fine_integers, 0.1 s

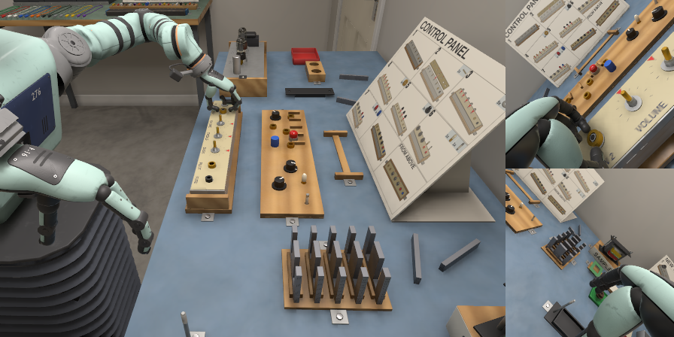R 397 -330 196, 0 0 -100, 100 0 0, 81, tips 13 -10 103, 18 89 104, 3 90 105. L 470 254 39, 0 -1 -100, -100 2 0, 12, tips 14 -22 91, 14 -57 92, 5 -37 62. Base. Camera 563 -573 457, -2 81 -59, 100 1 -1
39662,-32964,19638,-22207,-22164,41,8060,1261,-1034,10330,1782,8898,10428,339,8962,10528,47041,25443,3888,22001,-22400,102,1221,1392,-2215,9073,1433,-5726,9158,505,-3667,6186,0,0,0

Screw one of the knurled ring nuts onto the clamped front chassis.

39687,-32978,19611,-22204,-22161,30,8060,1258,-1031,10331,1785,8896,10429,337,8961,10529,47063,25435,3855,21982,-22410,65,810,1492,-2615,9073,1533,-5226,9157,476,-3675,6109,-9,-4,1
